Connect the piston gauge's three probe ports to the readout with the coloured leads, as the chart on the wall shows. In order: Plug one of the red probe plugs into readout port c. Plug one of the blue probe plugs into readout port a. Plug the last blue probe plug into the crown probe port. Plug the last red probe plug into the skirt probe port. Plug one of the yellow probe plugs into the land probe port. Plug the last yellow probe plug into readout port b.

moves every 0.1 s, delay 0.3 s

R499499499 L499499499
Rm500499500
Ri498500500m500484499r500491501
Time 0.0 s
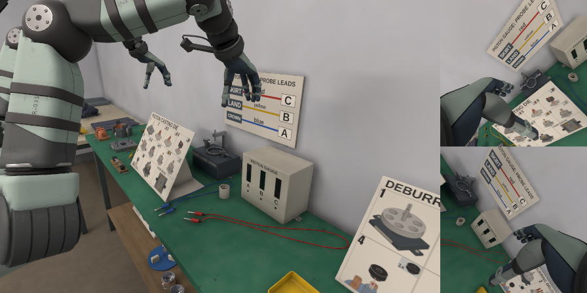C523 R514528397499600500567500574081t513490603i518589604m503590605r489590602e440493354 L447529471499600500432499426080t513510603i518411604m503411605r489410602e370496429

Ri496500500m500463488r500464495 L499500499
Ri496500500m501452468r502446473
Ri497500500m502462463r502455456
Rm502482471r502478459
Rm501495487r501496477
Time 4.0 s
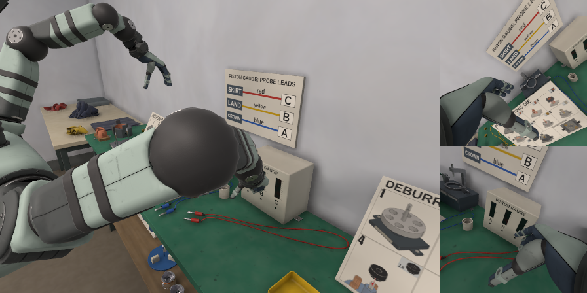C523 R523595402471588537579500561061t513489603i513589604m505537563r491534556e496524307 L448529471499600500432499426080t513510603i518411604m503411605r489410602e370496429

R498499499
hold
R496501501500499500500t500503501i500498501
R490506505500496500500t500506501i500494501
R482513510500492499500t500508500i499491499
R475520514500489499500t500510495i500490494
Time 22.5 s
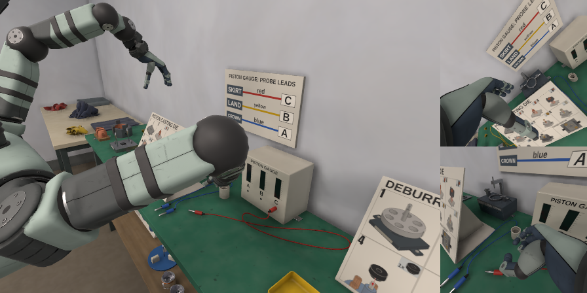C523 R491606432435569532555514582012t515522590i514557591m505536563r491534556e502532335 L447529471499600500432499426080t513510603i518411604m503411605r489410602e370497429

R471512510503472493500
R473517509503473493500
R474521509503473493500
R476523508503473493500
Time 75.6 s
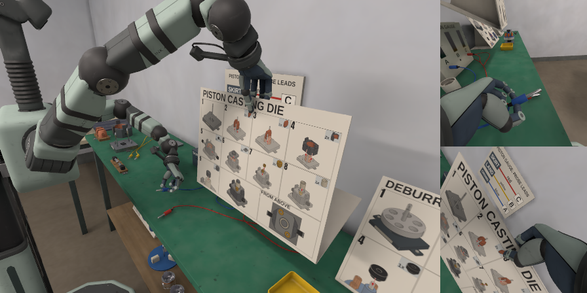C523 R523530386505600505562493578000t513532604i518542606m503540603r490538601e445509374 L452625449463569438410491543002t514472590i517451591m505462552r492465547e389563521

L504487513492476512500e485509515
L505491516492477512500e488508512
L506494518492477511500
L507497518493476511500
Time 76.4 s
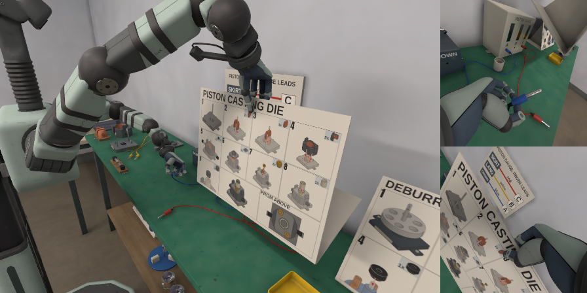C523 R523530386505600505562493578000t513532604i518542606m503540603r490538601e445509374 L459616460496545411408463486002t514472590i517451591m505462552r492465547e378567533

L507498519493476512500
L507500518492476512500
L507502517492476512500e500507499
Rm501487491r501497499 L507505516492476512500e503506497
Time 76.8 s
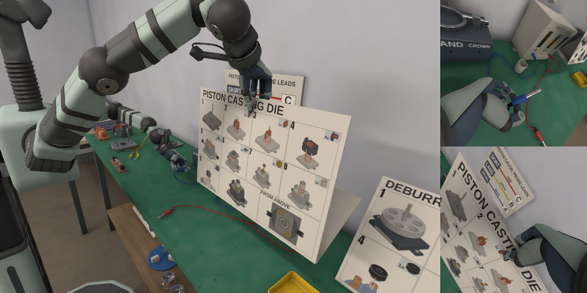C523 R523530386505600505562493578000t513532604i518542606m503540603r490538601e445509374 L463616468521536409426444462002t515472590i517451591m505462552r492464547e375568535

L506508514492476511500e506504495
L506510514493476511500e508504493
L505512514493476512500
L505512513492476512500
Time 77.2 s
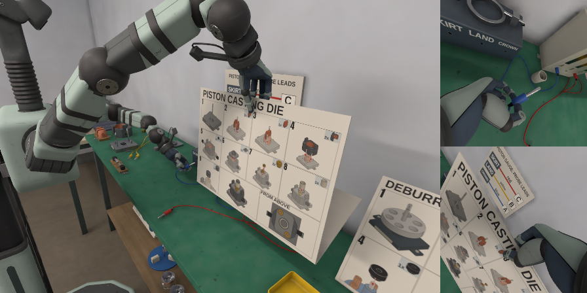C523 R523530386505600505562493578000t513532604i518542606m504540603r490538601e445509374 L468618476549531418458426447003t516472590i517451591m505462552r492464547e375570535

L506512513492477512500
L507511512493478511500
L507510511494479511500t501490495i500510494
L506509508494481510500
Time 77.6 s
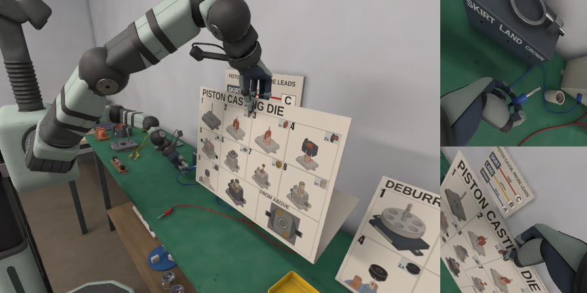C523 R523530386505600505562493578000t513532604i518542606m504540603r491538601e445509374 L472623482569533435491416447003t516472590i517451591m505462552r492464547e379571531

L506508507494483508500
L507508506495484508500t502491496i502508496
L507507506496485507500t501491496
L506504504496487506500
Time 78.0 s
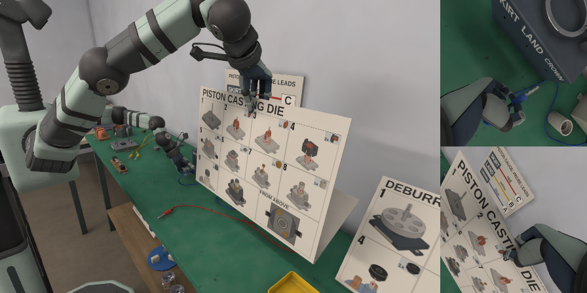C523 R523530386505600505562493578000t513532604i518542606m504540603r491538601e445509374 L475627486578539451515412454002t516472590i515452591m505462552r492464547e384572527

L503503503497490505500
L501501502
hold
hold
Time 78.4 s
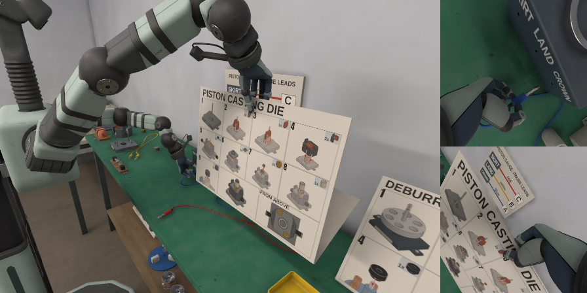C523 R523530386505600505562493578000t513532604i518542606m504540603r491538601e445509374 L479631489583545466533412466003t516472590i516451591m505462552r492464547e390572519

hold
hold
hold
hold
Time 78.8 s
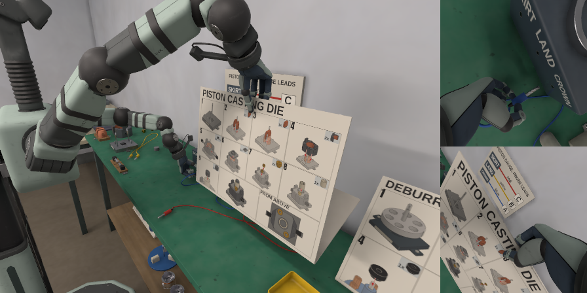C523 R523530386505600505562493578000t513532604i518542606m504540603r491538601e445509374 L479631490583545467534412466003t516472590i516451591m505462552r492464547e390571519

L505498502500503499500
L512498504501506498500
L513498505501505498500
L509498506
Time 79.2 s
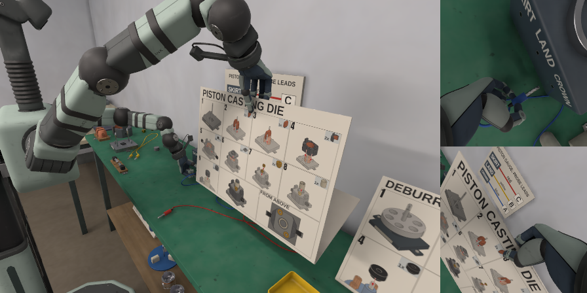C523 R523530386505600505562493578000t513532604i518542606m504540603r491538601e445509374 L480631490583545465533412466003t516472590i516451591m505462552r492464547e390571518

L506498506
Ri496475486r500496498 L505499506
Lt501490495i501510494
Lt501491496i501509495
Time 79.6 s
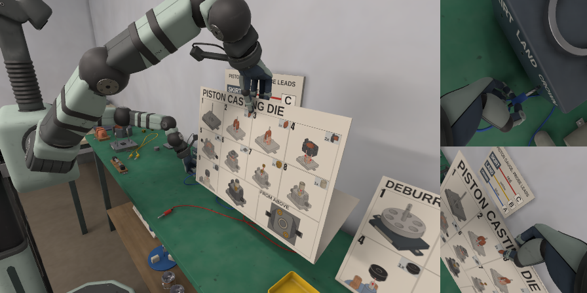C523 R523530386505600505562493578000t513532604i518542606m504540603r491538601e445509374 L485631492582544462530412463003t516472590i516451591m505462552r492464547e392570516

hold
hold
L500499501501499499500
L501500502502498498500
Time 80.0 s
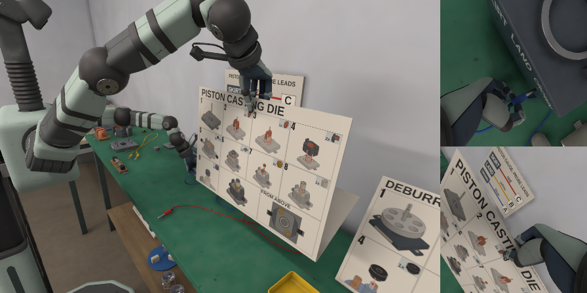C523 R523530386505600505562493578000t513532604i518542606m504540603r489538601e445509374 L486631493582544462530412464003t516472590i517451591m505462552r492464547e393570514

L502500502
L502499503
L503498505500500499500t501490495i501510494
L504498507t501488494i501512493
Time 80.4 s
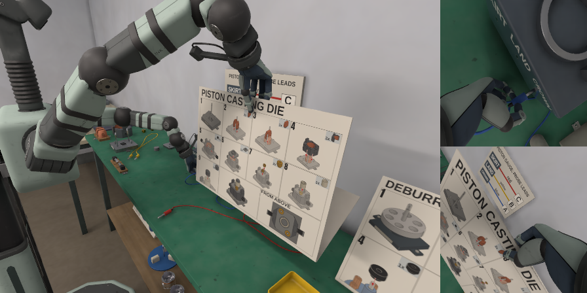C523 R523530386505600505562493578000t513532604i518542606m504540603r489538601e445509374 L487631493583543464530412463003t516472590i517451591m505462552r492464547e393570514

L505499508t501486493i500514491
L506498508t501484492i499516490
L507498509t503483490i502516489
L509498511t504481489i503517488
